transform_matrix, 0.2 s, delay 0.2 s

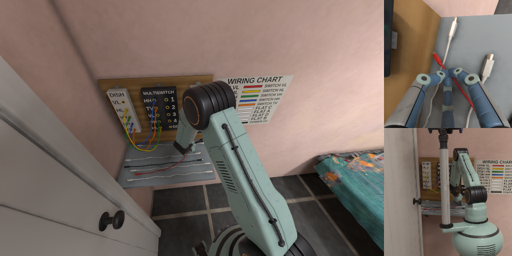R 547 -49 859, 49 -39 -78, -61 48 -63, 1, tips 0 -7 147, 8 4 149, -8 4 149. Base. Head -25 43. Camera 47 175 1544, 66 -31 -69, -42 -91 0
matrix: -0.618 -0.613 0.492 0.547 -0.786 0.481 -0.389 -0.049 0.002 -0.627 -0.779 0.859; gripper: 0.001; thumb: 0.000 -0.007 0.147; index: 0.008 0.004 0.149; middle: -0.008 0.004 0.149
base: 0.000 0.000 0.000
head: -0.434 0.759

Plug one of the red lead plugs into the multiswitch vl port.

matrix: -0.618 -0.613 0.492 0.547 -0.786 0.481 -0.389 -0.049 0.002 -0.627 -0.779 0.857; gripper: 0.008; thumb: 0.000 0.013 0.136; index: -0.018 -0.010 0.130; middle: 0.018 -0.010 0.130
